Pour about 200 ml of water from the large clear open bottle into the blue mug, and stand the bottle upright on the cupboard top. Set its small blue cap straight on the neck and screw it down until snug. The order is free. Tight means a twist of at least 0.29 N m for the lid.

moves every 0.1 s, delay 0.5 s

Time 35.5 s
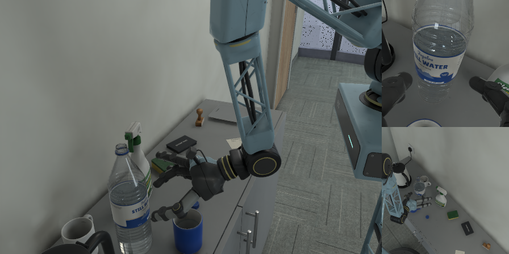C529 R480638411413549498491488599080t500440676i530624657m500543678r470625657e525489399

R512496521506497481500t500502500m500496500
R512499521506496481500t500508499i500496504m500485497r500496503
R513502521505496481500t500502500i500500499m500501500r500500499
R514506521505496481500i500501499m500502500r500501499
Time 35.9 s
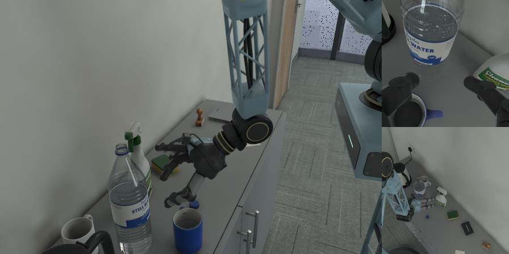C529 R485637420427569495479484596063t500451676i530625657m500537678r470625657e535473407

R513510521504496481500t500503500m500508501
R512515519503495481500
R510520517502495482500
R509526514501495483500t500501500
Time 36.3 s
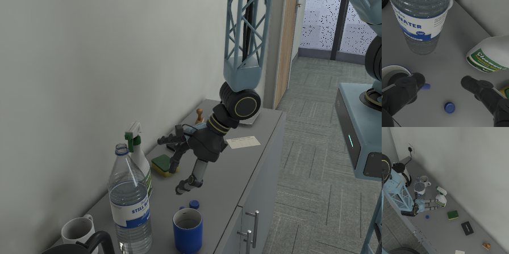C529 R491636429447585499469482594046t500459676i530623658m500528677r470623659e544463415

R507529511500496485500
R506533510499496486500
R506534508499496487500
R505532506499497490500
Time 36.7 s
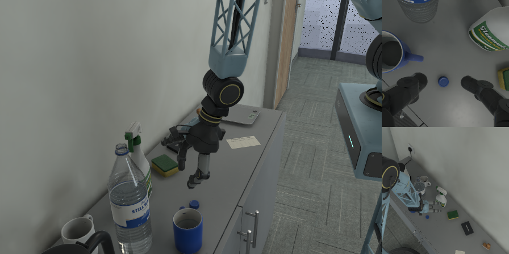C529 R497641437471596501459487590050t500462676i530625656m500535678r470625656e543464429

R503526503500498494500e482525516
R501518501e488517507
R501510501500500499500e493509500
R500504500
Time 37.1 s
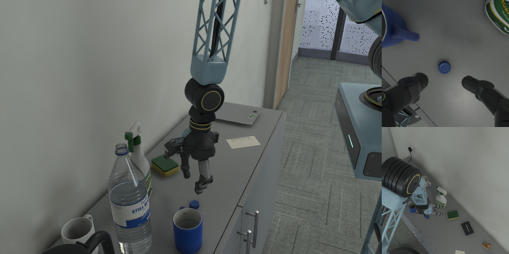C529 R500654442492600500452496588050t500462676i530625656m500535678r470625657e533475445

hold
hold
R500500500
Rt500501500m500499500
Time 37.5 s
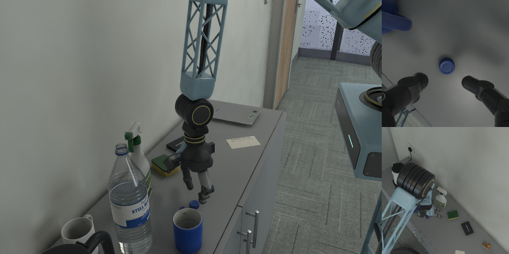C529 R502664443500600500449500586050t500462676i530625656m500535678r470625657e528483449

R498503500t500502500i500499501m500497500r500499501
R497507500t500508499i500495504m500489498r500495504
R496512499t500502500i500499500m500499500r500500501
R497514499i500501499r500501499
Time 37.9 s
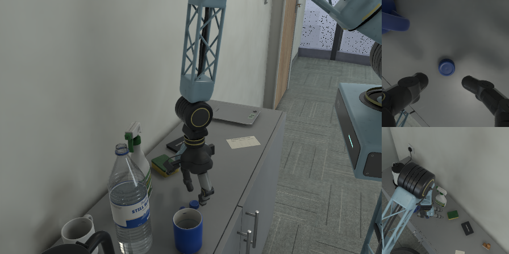C529 R502665443501600500450500586050t500462676i530625656m500535678r470625657e527483449

R499512499
R499508500
R499504500
R500502500
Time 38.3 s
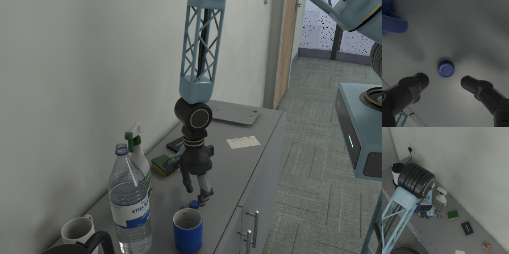C529 R501667443501600500450500586041t500465675i530623659m500530677r470622659e525485448

hold
hold
hold
R500501500
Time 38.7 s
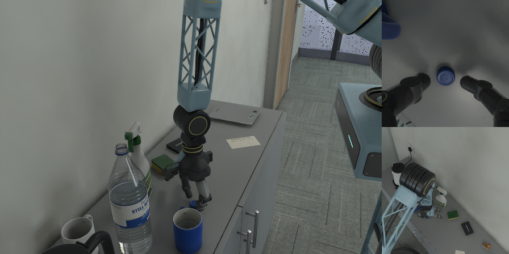C529 R500671443501600500450500586045t500465676i530625656m500533678r470624657e523489447

R500503500
R500505500
R500505500
R500505500
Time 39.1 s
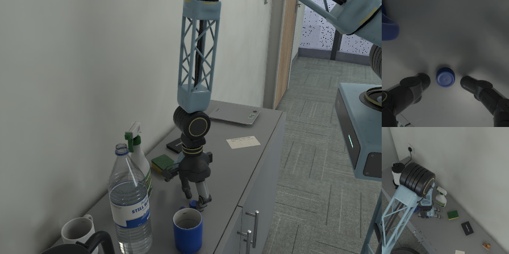C529 R500671443500600500450500586045t500465676i530625656m500533678r470624657e522489447

R500500500
Rm500501501
hold
hold
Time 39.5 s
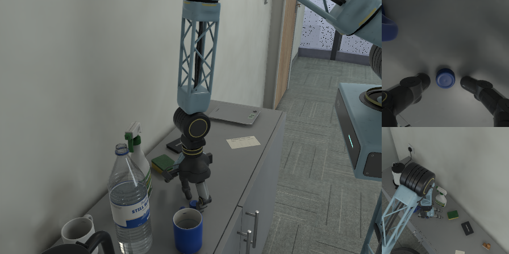C529 R500673443501600500450500586045t500465676i530625656m500533678r470624657e521490447

hold
hold
R500500499t500501500m500500501
R499500499t500504500m500496500
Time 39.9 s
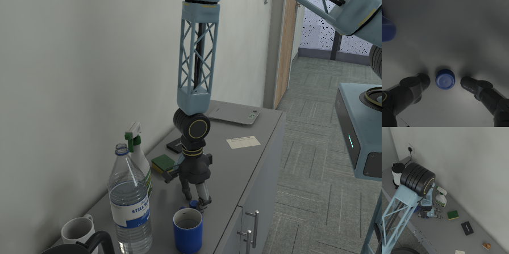C529 R500673443501600500450500586045t500465676i530625656m500533678r470624657e521490447

Rm500495500
Rt500504500m500495500
R500500500t500504500m500495500
Rt500504500m500495500
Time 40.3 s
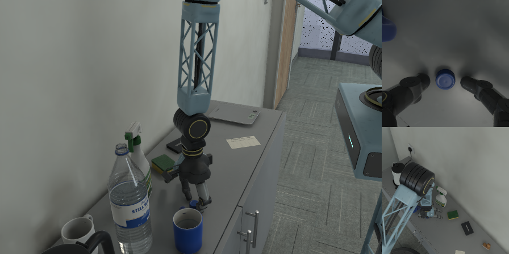C529 R500673443500600500450500586045t500465676i530625656m500533678r470624657e521490446

Rt500504500m500495500
Rt500504500m500495500
Rt500504500m500495500
Rt500499500m500499500
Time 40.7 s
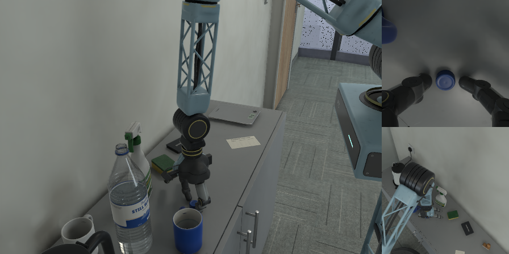C529 R500673442500600500450500586038t500469676i530625656m500530678r470624657e521490446

Rt500503499i500498502m500493498r500498502
Rt500508497i500493506m500486495r500493506
Rt500512496i500493506m500482493
Ri500492506m500484494r500492506
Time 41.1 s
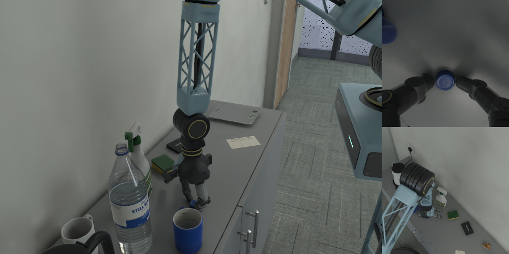C529 R500673442500600500450500586029t500473676i530625656m500525678r470624657e521490446

R500499500i500492506r500492506
R500496500i500492506r500492506
R500492500i500492505r500492505
R500484500i500492505r500492505
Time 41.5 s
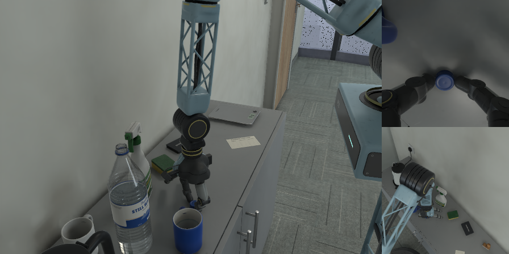C529 R500673442500600500450500586026t500473675i530621660m500523678r470621660e521490446

R500477500i500492505r500492505
R500469498i500492505r500492505
R501463495500501500500t500511497i500492505r500492505
R501457491500502501500i500493504r500494503
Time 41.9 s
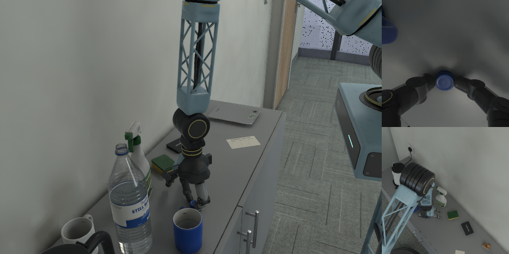C529 R500672442500600500450500586025t500473675i530612667m500522677r470612667e522489447

R502454486
R501451482500502501500e536464499
R500449480500502501500r500498501e538465498
R498448479500502501500e539467496
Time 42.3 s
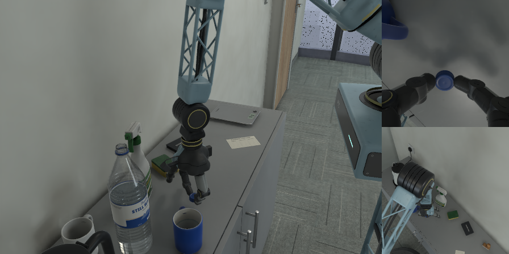C529 R500661442500600500450500586025t500473675i530603673m500522677r470602673e530479448

R496448478499500500500e538471496
R491449478499491500500e536476501
R487450479499480500500e532481507
R485453481500467500500e526487513
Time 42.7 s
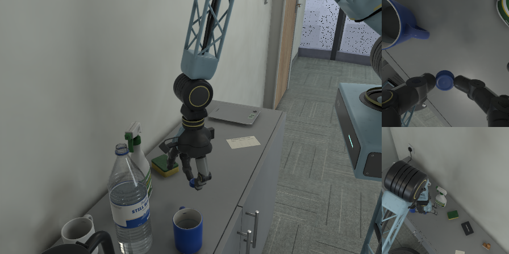C529 R500642436498600500452499588025t500474675i530597676m500522677r470597675e545463446

R483455482500459499500
R479458484500455499500
R476460485499454499500
R473461484499452499500
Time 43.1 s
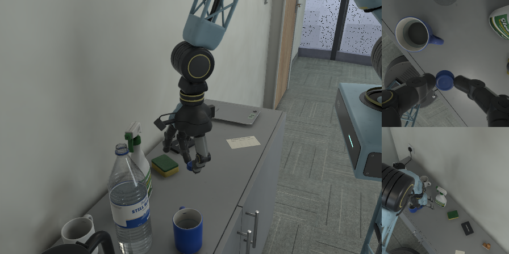C529 R498620427497600500446498584025t500474675i530597676m500522677r470596676e561453445

R470462484500451499500
R467465484501451499500e486513520
R462470483501450499500
R459476483501449500500
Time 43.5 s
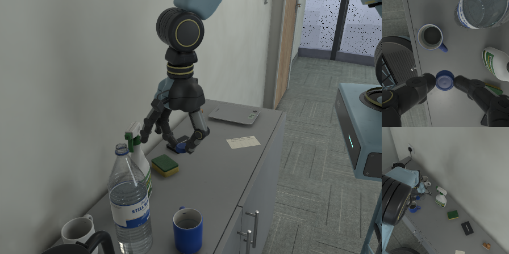C529 R491602419497600499409498541025t500474675i530597676m500522677r470596676e567450451

R459483483500448500500
R464489484501449500500e466530518
R472494489501449501500
R481497493500450501500
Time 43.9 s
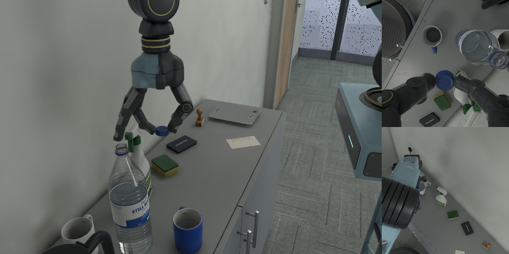C529 R479586413500600499404499473025t500474675i530597676m500522677r470596676e563454459

R491499497500450501500
R497500499500451500500e489520521
R499500501500452500500
R499500501500453500500
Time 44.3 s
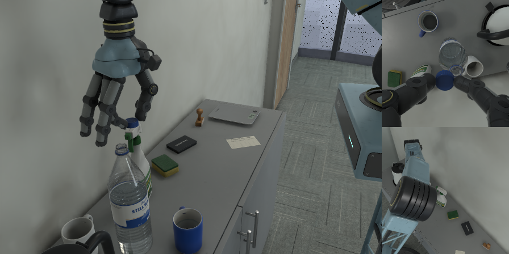C529 R463579406500600501447501415025t500474675i530597676m500522677r470596676e550465465

R500500500500458500500e493517518
R500501499500466500500
R500501500500479500500
R500500500500491500500
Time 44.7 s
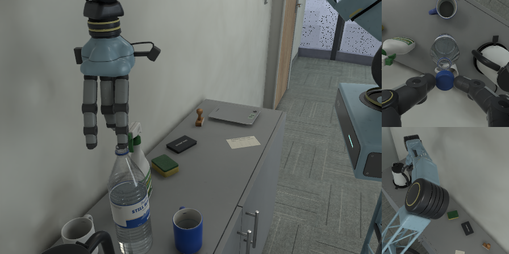C529 R460579405500600500516500401025t500474675i530597676m500522677r470596676e545473474

hold
hold
R500501500
R500506501
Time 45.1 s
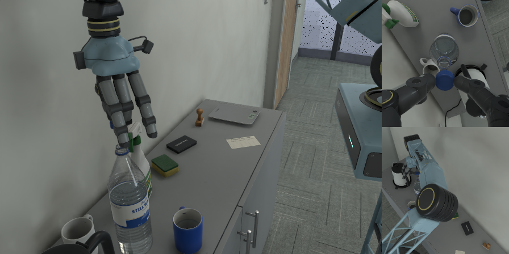C529 R460579405500600500562500422025t500474675i530597676m500522677r470596676e543479479

R500513501
R500520501
R500522501
R500518501e495508504
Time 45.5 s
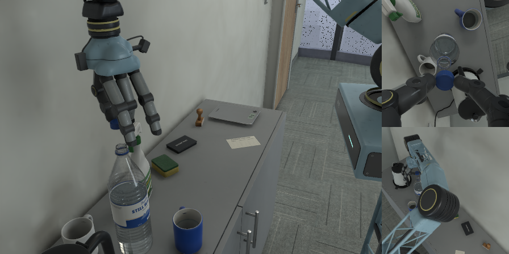C529 R460579405500600500569500427025t500474675i530597676m500522677r470596676e542479479

R500512501e497506504
R500506501e499503502
R501502500e500501501
hold
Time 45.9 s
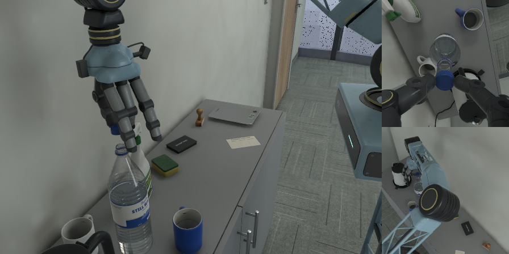C529 R460585405500600500568500427025t500474675i530597676m500522677r470596676e540482480

hold
hold
R500502500
R500503500
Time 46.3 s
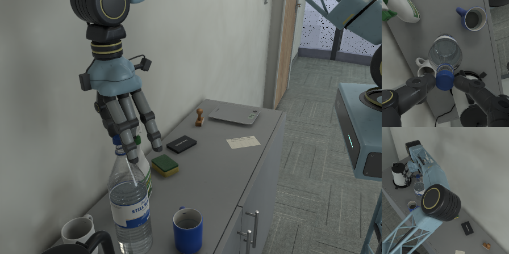C529 R459590405500600500568500427025t500474675i530597676m500522677r470596676e539484480

R500505500
R500505500
R500505500
R500504500
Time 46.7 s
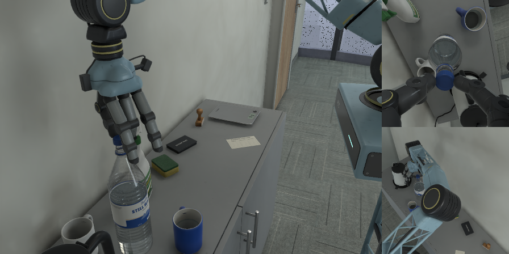C529 R460590405500600500568500427025t500474675i530597676m500522677r470596676e539484480

R500504500
R500504500
R500505500
R500505500
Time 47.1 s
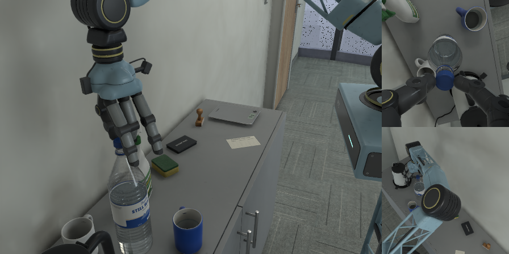C529 R460592405500600500568500427025t500474675i530597676m500522677r470596676e538484480

R500505500
R500500500
hold
hold
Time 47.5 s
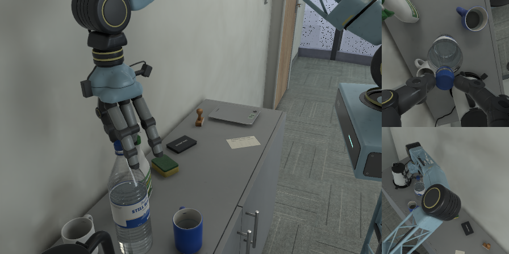C529 R460593405500600500568500427025t500474675i530597676m500522677r470596676e538485480

Rt500512496i500499500m500485495r500499500
hold
hold
Ri500498500
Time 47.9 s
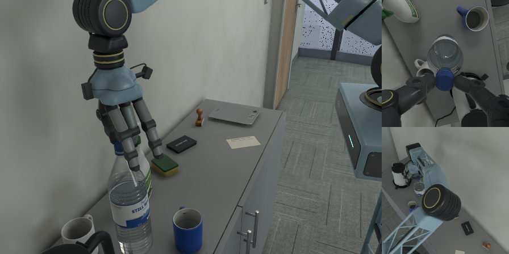C529 R460594405500600500568500427025t500474675i530597676m500522677r470596676e538485480

Rt500505500m500492499
Rt500483507i500497501m500513506r500498501
Rt500457507i500497501m500539506r500497501
Rt500445503i500497502m500560501r500496502
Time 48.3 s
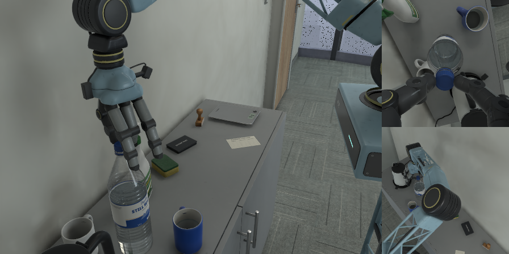C529 R460594405500600500568500427025t500474675i530596676m500523677r470595676e538485480

Rt500447495m500554495
Rm500531495
Rm500515495
Rt500493497m500506498
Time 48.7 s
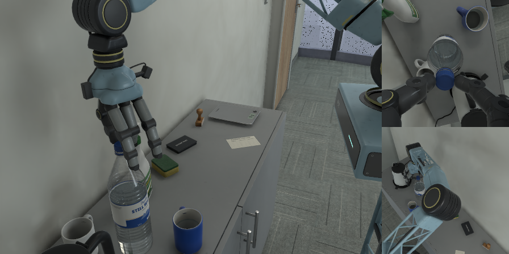C529 R460594405500600500568500427029t500472677i530594676m500524679r470594676e538485480

Ri500499500m500502499r500499500
R500502500t500502499i500495500m500497500r500496500
R500506500t500505499i500492500m500493500r500492500
R500513500t500509500i500490500m500490500r500490500
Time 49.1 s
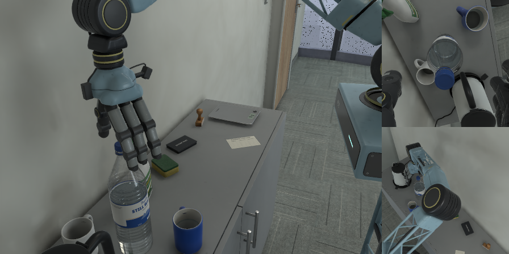C529 R460594405500600500568500427150t500413678i530591678m500586680r470591678e538485480

R500519500t500510499i500490499m500490499r500490499
R500525500t500501500i500501500m500501500r500501500
R500529500t500496500i500501500m500501500r500501500
R500531501t500498500i500498500m500498500r500498500e490515503
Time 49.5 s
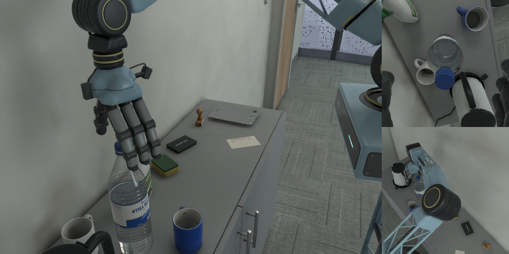C529 R459595405500600500568500427152t500411677i530587678m500587679r470588679e538486480

R500531501t500504500i500495500m500496500r500496500e490516503
R500529501i500496500m500496500r500496500e491514501
R500525500t500505500e492511500
R501519500t500501500i500499500e494509500
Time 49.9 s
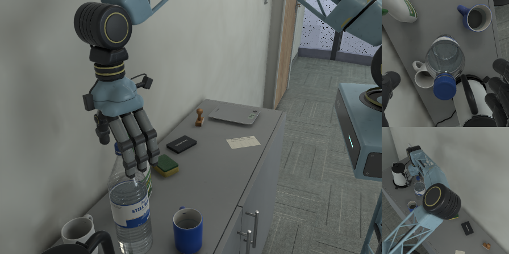C529 R459602405500600500568500427135t500419676i530578678m500578678r470578678e535488480

R501514501t500498500i500501500m500501500r500501500e496507500
R500509500t500501500i500499500m500500499r500499500
R500505499t500503500m500499500
Rt500500499i500501500m500501500r500501500
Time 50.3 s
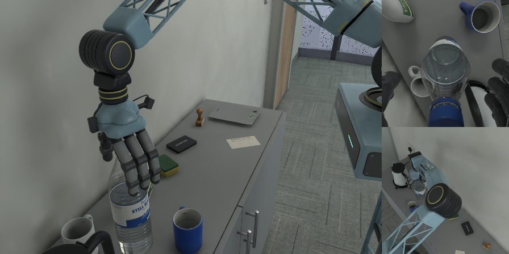C529 R459616405500600500568500427133t500420677i530576678m500576678r470577679e530495480

Rt500501500i500500499m500499500r500501500
R500500501t500505500i500497500m500497500r500498500
Rt500501500i500499500m500499500r500499500
hold
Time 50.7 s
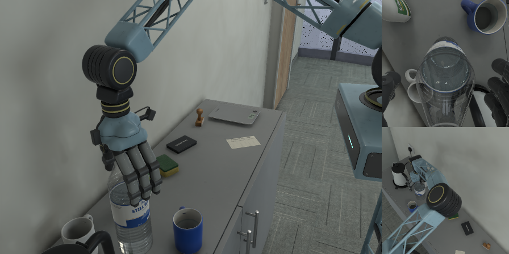C529 R459621405500600500568500427132t500421677i530576678m500576678r470576679e529498480

R500502500
R501505500
R500507500
R500507500
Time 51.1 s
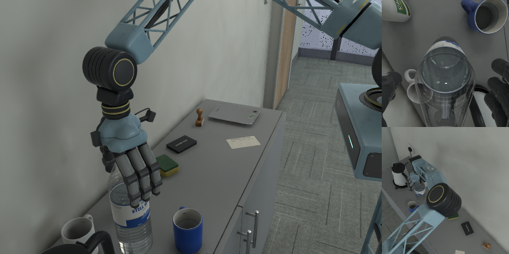C529 R459621405500600500568500427127t500424676i530574678m500574678r470575679e529498480

R500508500
R500511500
R501512500
hold
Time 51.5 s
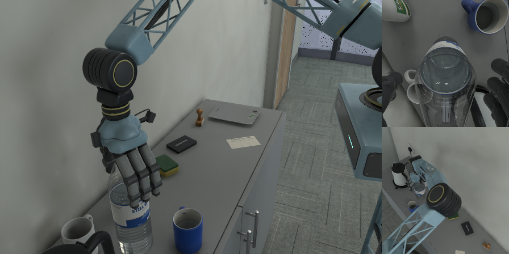C529 R459623405500600500568500427129t500423676i530575678m500575678r470575679e528498480

hold
R500512500500504500500
R500515500500514500500
R500517501500524499500
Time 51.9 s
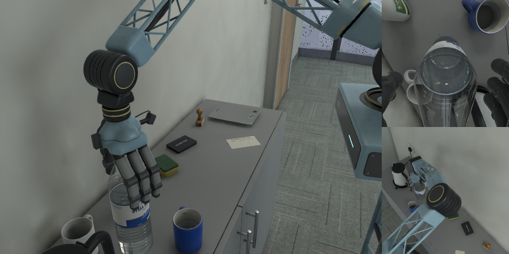C529 R459623405499600500568500427129t500423676i530575678m500575678r470575679e528499480

R501518501500529499500
R501519501500530499500
R501519501501530499500
R501519501500529499500
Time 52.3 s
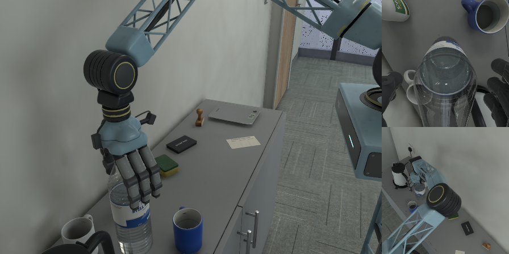C529 R459623405499600499565500424129t500423676i530575678m500575678r470575679e528498479

R500520501500529499500
R501520501500530499500
R500519502500530499500
R501520502500530499500
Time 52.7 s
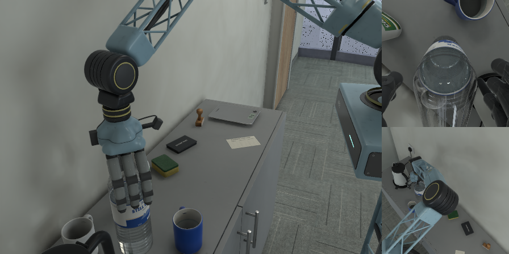C529 R459623405499600499530500405129t500423676i530575678m500575678r470575679e529493474

R501520502500530499500
R501519502500529498500
R501520501500529499500
R500520501500530499500
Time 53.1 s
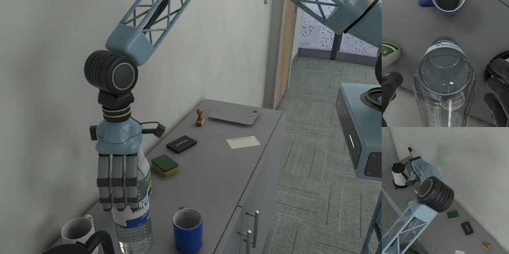C529 R459623405499600499489499401129t500423676i530575678m500575678r470575679e530488469

R501520501500530498500
R501520501500530498500
R501520502500530498500
R501519502500529499500
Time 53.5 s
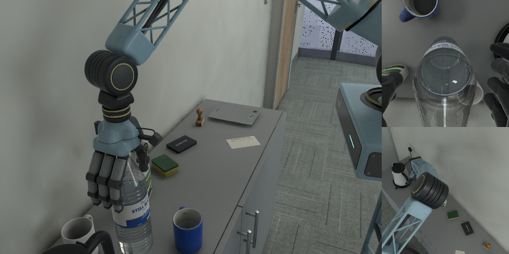C529 R459623405500600500450500414129t500423676i530575678m500575678r470575679e530484462

R501520501500529499500
R501520501500530499500
R501520501500530498500
R501520501499530498500
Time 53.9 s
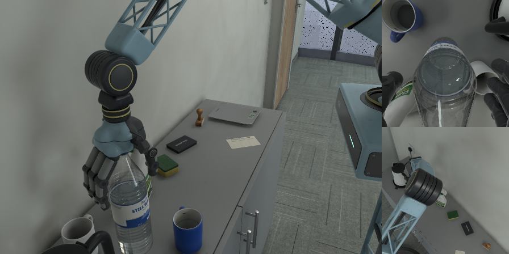C529 R459623405500600500418500442129t500423676i530575678m500575678r470575679e531480456

R501520501500529499500
R501520502500529499500
R502520501499530499500
R502519501500530498500
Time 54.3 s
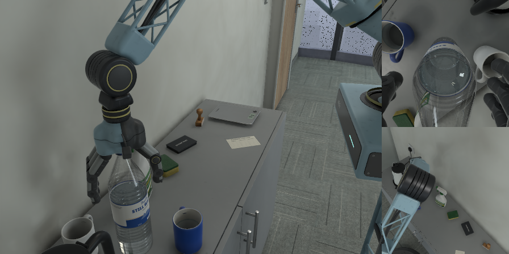C529 R459624405499600500403499475129t500423676i530575678m500575678r470575679e532478451

R502520501500530498500
R501520500500530499500
R501520500500530499500
R501519500500529499500
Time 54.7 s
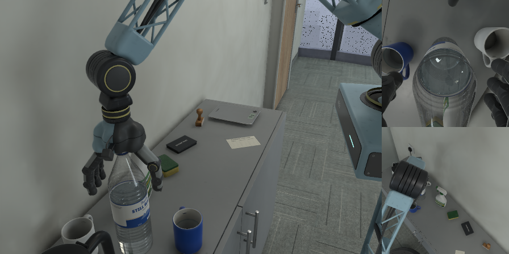C529 R459624405499600500402499522129t500423676i530575678m500575678r470575679e533475443

R501520501500529498500
R501520501500530498500
R501520501500530498500
R502520500500529499500
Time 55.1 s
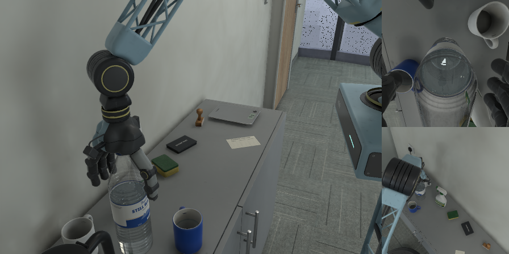C529 R459624405500600500420500560129t500423676i530575678m500575678r470575679e534473436

R502520500500529499500
R502520500500530499500
R502520500500530499500
R502520500500530499500
